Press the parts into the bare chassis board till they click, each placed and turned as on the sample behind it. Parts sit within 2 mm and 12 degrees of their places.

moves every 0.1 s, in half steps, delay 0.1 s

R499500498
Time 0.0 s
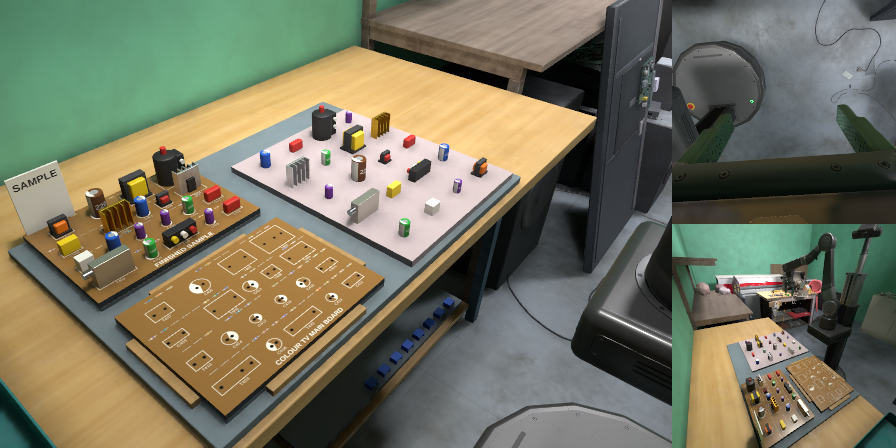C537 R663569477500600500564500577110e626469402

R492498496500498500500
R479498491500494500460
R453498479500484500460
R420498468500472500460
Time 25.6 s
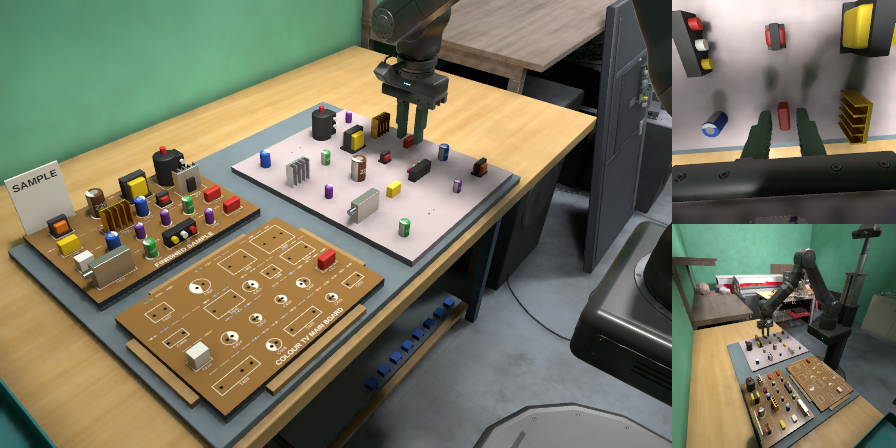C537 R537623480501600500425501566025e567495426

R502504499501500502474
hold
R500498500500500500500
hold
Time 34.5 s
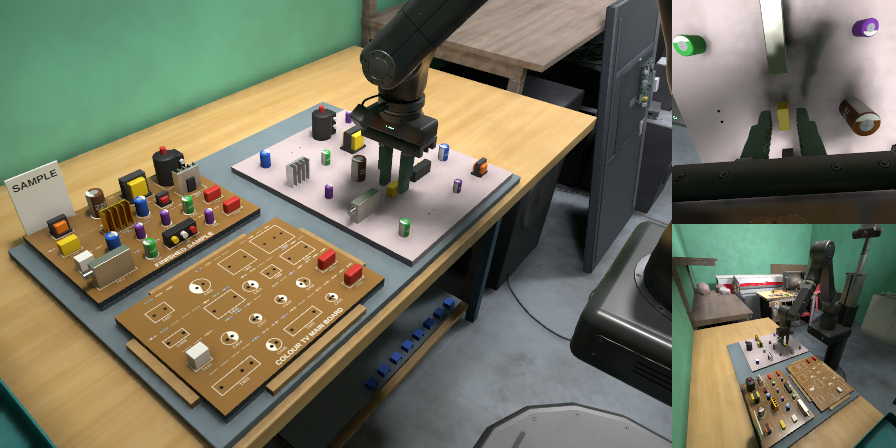C537 R526623438500600500424500565025e561486402

R502506499500500500474
hold
hold
hold
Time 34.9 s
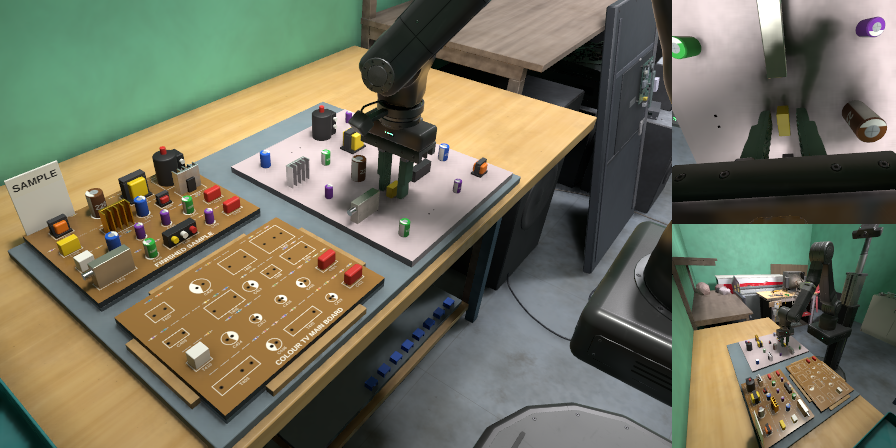C537 R526624438500600499424501565025e560487403

hold
hold
hold
R502486499
R500468497
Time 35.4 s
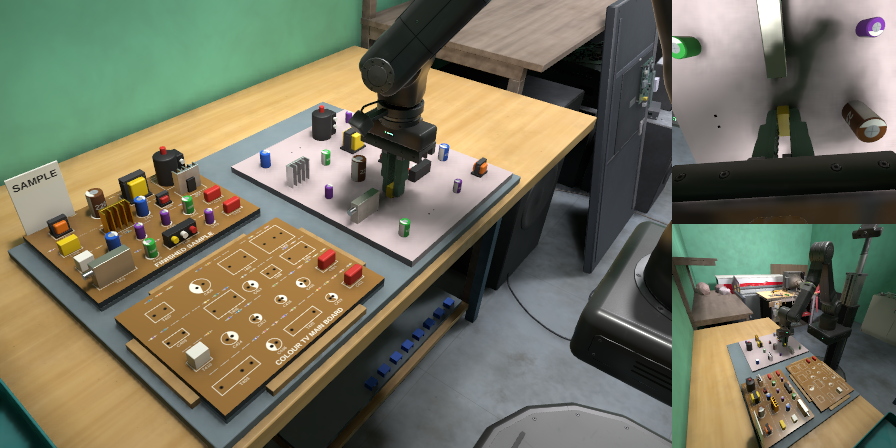C537 R526624438500600500424501565010e560487403

R491440486
R475422471
R452432446
R433456423
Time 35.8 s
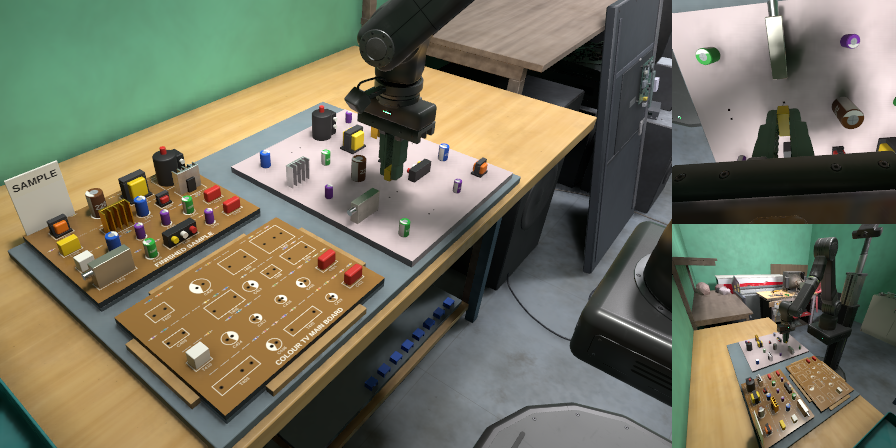C537 R523613435500600500424500565010e567481397

R422478411
R420492408
R421500410
R421500410
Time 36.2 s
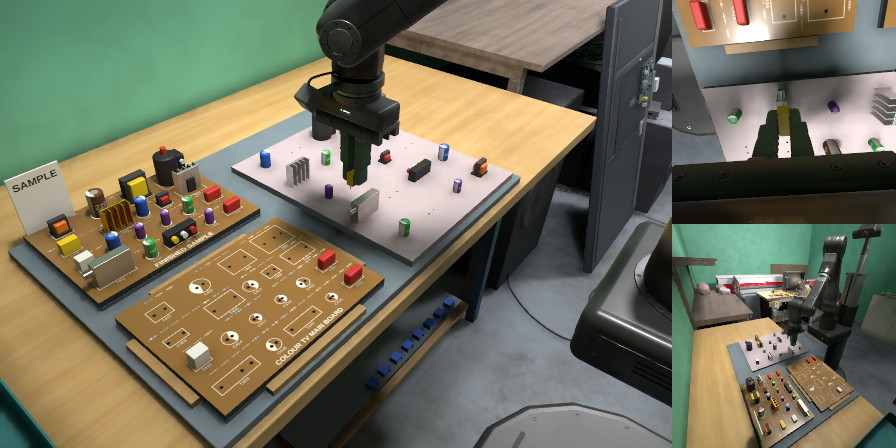C537 R507606417501600500424501565010e563481387

R421498410
R421500410
R421500410
R421498410
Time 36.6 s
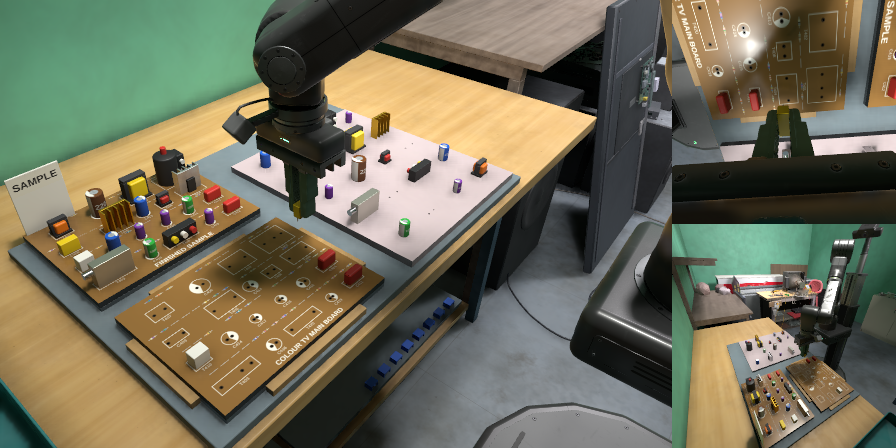C537 R488607397501600500424501565010e554486377

R421498410
R421500410
R422512411
R425526414
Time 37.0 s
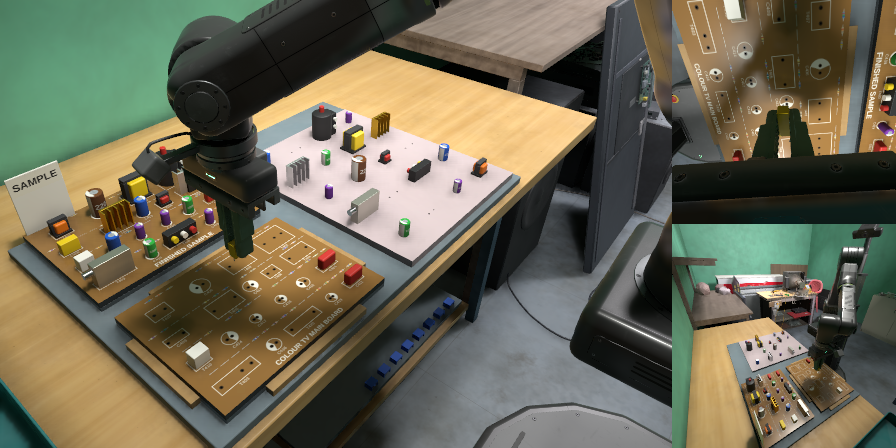C537 R470607376501600500424501565010e545495367

R436546428
R453560445
R475550471
R492530491
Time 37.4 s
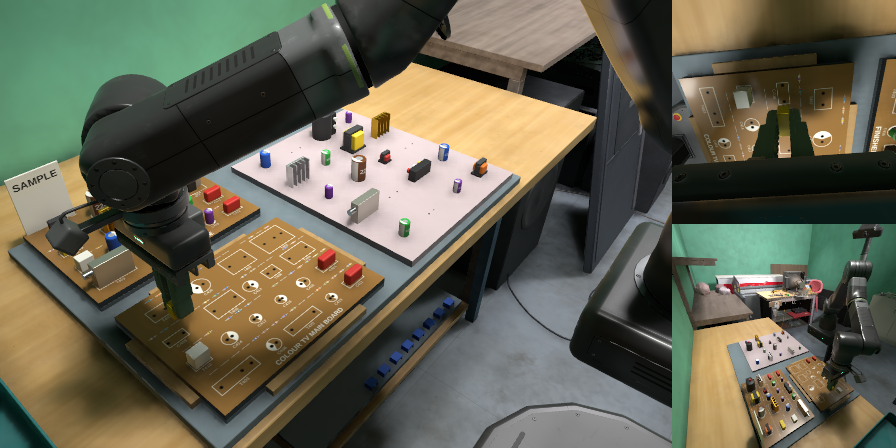C537 R455617360501600500424501565010e534509358

R502510499
hold
R503498500
hold
